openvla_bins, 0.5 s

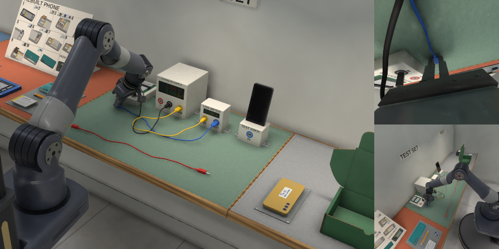R -271 -83 1860, -47 57 67, -57 39 -72, 13. Base. Camera 910, 7 -86 -51

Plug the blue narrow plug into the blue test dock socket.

129 122 113 127 130 129 0 128 128 128
